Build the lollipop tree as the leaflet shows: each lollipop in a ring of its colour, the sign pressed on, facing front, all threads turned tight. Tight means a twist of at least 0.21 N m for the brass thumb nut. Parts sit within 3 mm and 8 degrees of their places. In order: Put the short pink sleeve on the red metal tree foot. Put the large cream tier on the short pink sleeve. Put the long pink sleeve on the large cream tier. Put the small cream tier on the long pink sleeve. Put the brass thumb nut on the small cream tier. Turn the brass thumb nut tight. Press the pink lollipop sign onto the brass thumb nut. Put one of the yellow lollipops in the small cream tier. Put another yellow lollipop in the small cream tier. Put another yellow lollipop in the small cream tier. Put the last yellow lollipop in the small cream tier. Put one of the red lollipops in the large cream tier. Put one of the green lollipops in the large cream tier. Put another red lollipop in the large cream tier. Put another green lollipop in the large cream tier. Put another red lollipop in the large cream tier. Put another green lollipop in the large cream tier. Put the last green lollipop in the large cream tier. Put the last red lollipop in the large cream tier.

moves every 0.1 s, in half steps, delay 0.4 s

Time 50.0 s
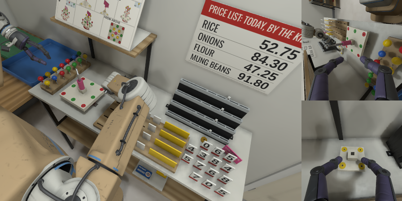C551 R510673411543564563583499444048t500468646i500532647e505592332 L395634416574564480438577517042t500530646i500471647e307586384

R505504503t500506500i500495500
R504500500t500506500i500495500e503512499 L503496495
Rt500503500i500495500
Rt500510496i500484494
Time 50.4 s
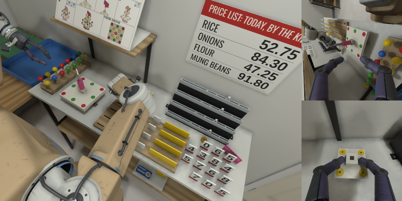C551 R513677415544564563582499443034t500475646i500525647e506598332 L395634416574564480438576516042t500530646i500471647e307586384

Rt500521490i500468485
Rt500529484i500458475
Ri500459476
R499494497t500528485
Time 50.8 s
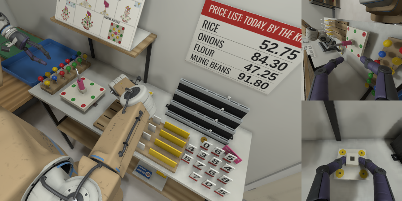C551 R514678416544564563583499444027t500479647i500522647e507599332 L395634416574564480438577517042t500530646i500471647e307586384

R495480496502496501500t500528486i500458476
R490462493502490501500
R475444488502480501500
R458438485500470500500
R444438483500464500500
